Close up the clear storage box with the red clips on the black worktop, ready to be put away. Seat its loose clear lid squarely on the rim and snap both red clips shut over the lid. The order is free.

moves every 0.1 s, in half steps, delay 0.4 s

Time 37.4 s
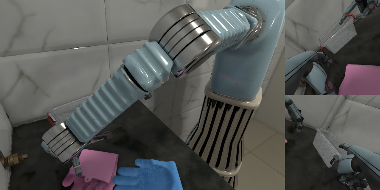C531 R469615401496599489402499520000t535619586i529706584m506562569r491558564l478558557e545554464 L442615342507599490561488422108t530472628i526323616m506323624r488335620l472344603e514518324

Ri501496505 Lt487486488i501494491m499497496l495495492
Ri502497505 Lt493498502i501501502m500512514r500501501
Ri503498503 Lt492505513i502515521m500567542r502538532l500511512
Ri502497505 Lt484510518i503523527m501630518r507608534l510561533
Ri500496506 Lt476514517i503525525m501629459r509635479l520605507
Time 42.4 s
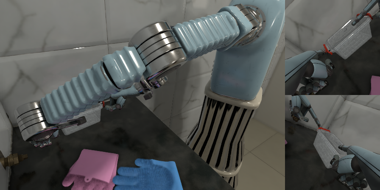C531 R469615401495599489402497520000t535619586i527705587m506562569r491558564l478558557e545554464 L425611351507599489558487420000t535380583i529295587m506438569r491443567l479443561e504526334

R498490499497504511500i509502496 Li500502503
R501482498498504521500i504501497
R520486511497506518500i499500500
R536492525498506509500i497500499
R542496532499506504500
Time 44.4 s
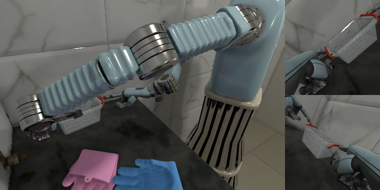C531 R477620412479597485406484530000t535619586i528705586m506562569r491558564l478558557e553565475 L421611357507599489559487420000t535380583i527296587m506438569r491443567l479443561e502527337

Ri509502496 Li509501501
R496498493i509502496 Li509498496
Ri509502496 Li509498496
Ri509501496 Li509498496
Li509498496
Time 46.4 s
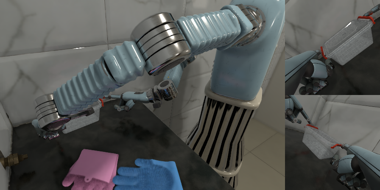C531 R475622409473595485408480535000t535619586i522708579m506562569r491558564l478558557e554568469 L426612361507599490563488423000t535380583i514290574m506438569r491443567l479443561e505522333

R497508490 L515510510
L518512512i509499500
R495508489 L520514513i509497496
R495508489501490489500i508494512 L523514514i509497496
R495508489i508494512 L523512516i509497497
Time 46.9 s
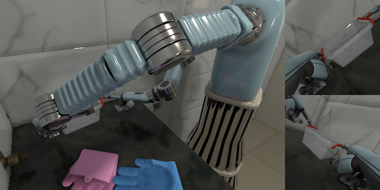C531 R475622409474595485408480534000t535619586i522708578m506562569r491558564l478558557e554568469 L426612361506599491562489423000t535380583i509295583m506438569r491443567l479443561e506522332

R495508489i508494512 L524510520i509499500
R495506489i508494512 L524510520i509500502
R494506487i508494512 L524510520i509499500
Ri508495512 L522514519i509497496
Ri508495512 Li509497496
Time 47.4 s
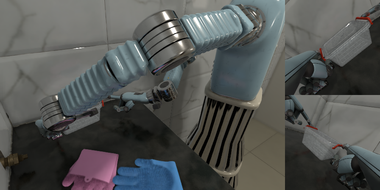C531 R474622408473595485409479535000t535619586i518708577m506562569r491558564l478558557e554568468 L429613361507599491564488424000t535380583i507292575m506438569r491443567l479443561e507521331

Ri508495512 L516512518i509497496
Ri508495512 Li509498497
Ri508495512 Li509498499
Ri508495512 Li509499501
R495508489i508495512 L516508518i509499502
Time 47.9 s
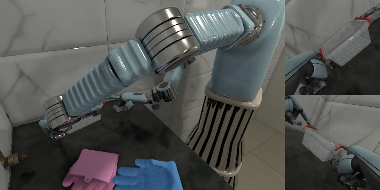C531 R474622408473595486409479536000t535619586i510708576m506562569r491558564l478558557e554568467 L430613362507599491565489424000t535380583i507291574m506438569r491443567l479443561e508520330

R492508486i508495512 L518508520i509500504
R489508482 L519508522i508502507
R489508482 L519508524i508503511
R489508482i508495512 L522510525i508503509
R488508479 L524514526i508501505
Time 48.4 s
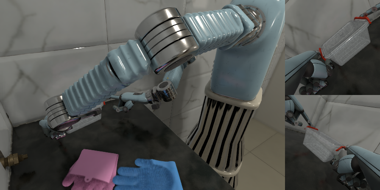C531 R473622408473595486409479536000t535619586i507708575m506562569r491558564l478558557e554568466 L430613362507599491564489424000t535380583i507291573m506438569r491443567l479443561e508520330

R489508474 L525514528i508502506
R489508474i508495512 L527514530i508503509
R489506474 Li508504509
Ri508496512 Li508505511
Ri508496511 Li508504510
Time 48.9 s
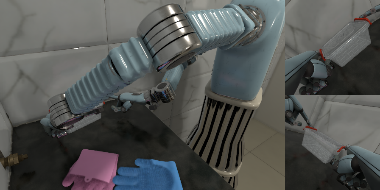C531 R471622407471595486410479539000t535619586i507708574m506562569r491558564l478558557e554568463 L431613363506599492567490426000t535380583i506294579m506438569r491443567l479443561e508518329

Li508505511
Re483476513 L524516526i508505512
R502502485 L513514517i508505510
R509498495 L498512507i508504509
R514496506i508497511 L486508496i508502505
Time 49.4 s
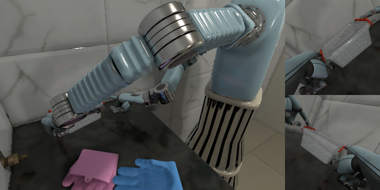C531 R470622407471595485411479541000t535619586i507709573m506562569r491558564l478558557e554568462 L431612364506600492568490427000t535380583i506296583m506438569r491443567l479443561e509518329

R516496514 L478504488i508502505
R516496520i508496510 L472500481i508501503
R519494524i508495512 L469496478i509499501
R522494525i508494512e499490542 L466492474i509497497
R522494525i508494511e500490537 L466490474i509498497
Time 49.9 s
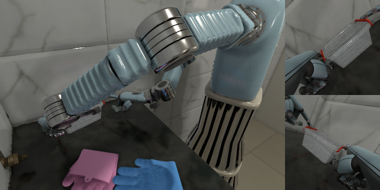C531 R473621408474595485408481535000t535619586i510708577m506562569r491558564l478558557e553567469 L428612362506600492562490422000t535380583i509298587m506438569r491443567l479443561e506522332

R521482517502504491500i508498503 L481482476i509499499
R524468506503512487500i508502497 L498474478i507499500
R531454498501520483500i505503495 L508464471
R536446496503524481500e478476473 L510458470
R532454497503520482500i500501498e470462475 L509462474i500498496
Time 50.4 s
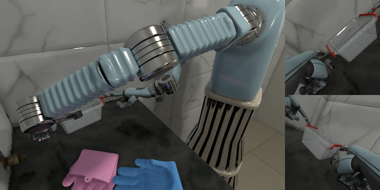C531 R479619415479597485406484531000t535619586i523701592m506562569r491558564l478558557e554565478 L419610356507599489558487420000t535380583i524296587m506438569r491443567l479443561e501529340

R523468500503514487500e474462482 L506474484i500498495
R513482501502508491500e485476490 L504486493i500498495
R504492501 Li501498496
Li501498495
L500500500i501498495
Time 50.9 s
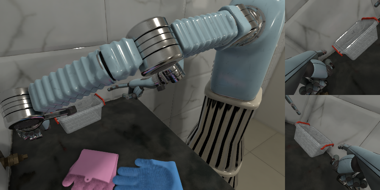C531 R487607414491599489412497547000t535619586i529704587m506562569r491558564l478558557e548559473 L421601348507599489558487420000t535380583i529294585m506438569r491443567l479443561e503523335

Li500501501
Li499503505
Lt500504506i499507511m500500503
Lt498519526i498516522m500494523r499499508l500500502
Lt491556543i497526528m499464551r498483540l501498528
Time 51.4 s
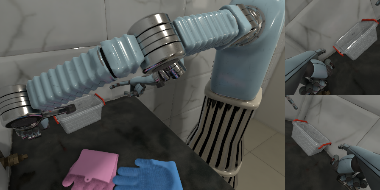C531 R488606415493599490413499549000t535619586i529704587m506562569r491558564l478558557e548557473 L421600348507599489558487420000t535380583i530293581m506438569r491443567l479443561e503523335

Lt487579536i497539531m500424553r497439558l497466556
Lt485573516i498526518m501418530r498412544l493417546
Lt489544501i499521511m501446506r500430515l490409512
Lt494521497m501476497l497443488
Lr501483495l502481489
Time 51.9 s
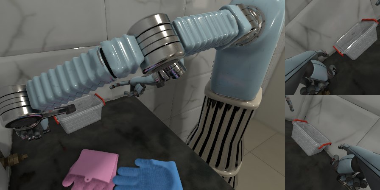C531 R488606415493599490413499549000t535619586i529704587m506562569r491558564l478558557e548557473 L421600348507599489558487420031t530415620i527317611m505419611r490436595l480445580e503523335

Ll502492494
Ll500494495
Rt500497505i499497505m500500502
Rt498483522i498486519m500504521r500498507l501499503
Rt492449540i497472530m499531550r499512538l503496523
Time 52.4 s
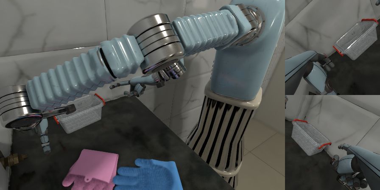C531 R488606415493599490413499549000t535619586i529704587m506562569r491558564l478558557e548557473 L421600348507599489558487420108t516477627i525345627m507346628r489349624l473350607e503523335

Rt487421536i497465530m500570555r497556560l499524555
Rt484425517i498473519m500577534r495592547l494574554
Rt489457502i499481510m501553509r498576519l492593521
Rt494478496i499489504m501522499r501538498l495569490
Rm501515497r502517495l499527487
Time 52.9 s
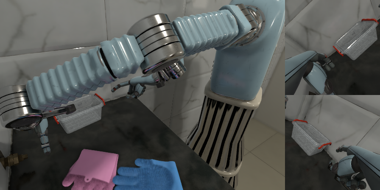C531 R488606415493599490413499549026t530587619i527682613m506578609r491561591l481554573e548557473 L421600348507599489558487420108t516477626i525345627m507345628r489345623l472344603e503523335

Rt499494498l500509494
Ri500499500m500507498l500505496
hold
Rt500501500
Rt500501500
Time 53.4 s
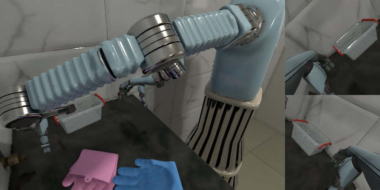C531 R488606415493599490413499549108t516523627i525656627m507651628r489652624l473651607e548557473 L421600348507599489558487420108t516477626i525345627m507345628r489345623l472344603e503523335

hold
hold
hold
hold
hold
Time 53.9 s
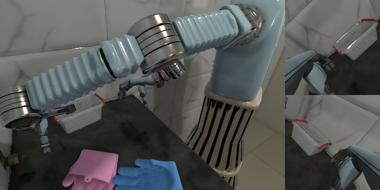C531 R488606415493599490413499549108t516523626i525655627m507655627r489656623l472656603e548557473 L421600348507599489558487420108t516477626i525345627m507345628r489345623l472344603e503523335

hold
hold
hold
hold
hold
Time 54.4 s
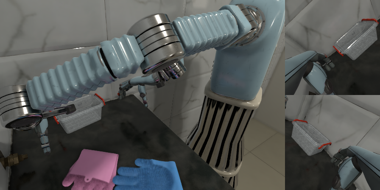C531 R488606415493599490413499549108t516523626i525655627m507655627r489656623l472656603e548557473 L421600348507599489558487420108t516477626i525345627m507345628r489345623l472344603e503523335

done
